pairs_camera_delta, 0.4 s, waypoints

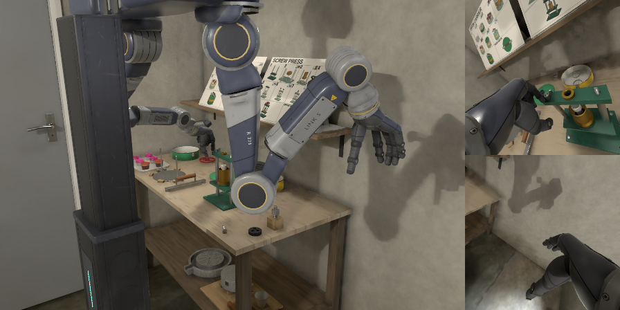R 293 18 826, 1 96 28, 80 -17 57, 96, tips 15 -12 123, 21 106 124, 4 106 125, -13 107 122, -28 104 102. L -97 -18 1615, 21 87 44, -43 49 -76, 24, tips 15 -18 125, 16 -70 125, 7 -44 74, -10 -40 66, -22 -40 59. Base. Camera 656, -1 -96 -28

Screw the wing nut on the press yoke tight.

R: position x=+1 y=-1 z=+2 | L: position x=+25 y=-9 z=+14 rotation rx=-12.2 ry=-24.7 rz=+1.2 grip=+3 thumb thumb_x=+0 thumb_y=+0 thumb_z=+0 index index_x=-2 index_y=-7 index_z=+1 middle middle_x=+0 middle_y=+0 middle_z=-1 ring ring_x=+0 ring_y=+0 ring_z=+0 little little_x=+0 little_y=+0 little_z=+0 | base forward=+0 left=+0 turn_left=+0.0
